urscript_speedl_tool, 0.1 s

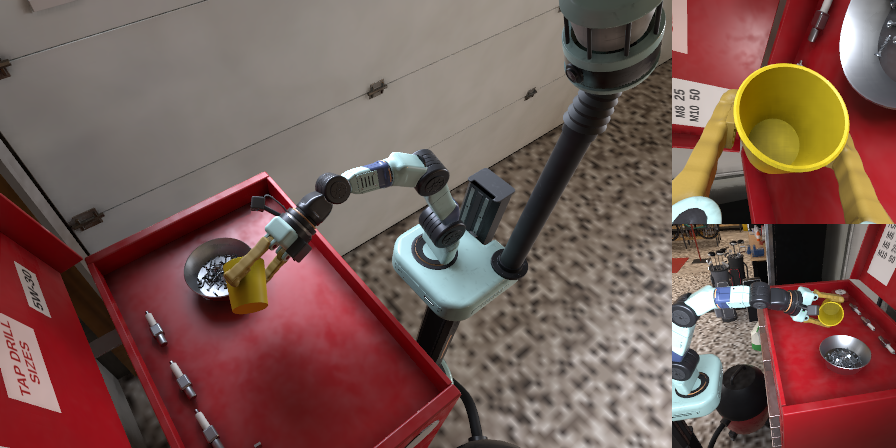R -157 684 418, -67 38 -64, 25 93 29, 69. Camera 2181, 0 78 62, 100 0 0

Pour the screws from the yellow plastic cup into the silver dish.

speedl(in_tool([-0.121, 0.011, -0.036, -0.16, 0.15, -1.04]), a=5)
rq_move(103)
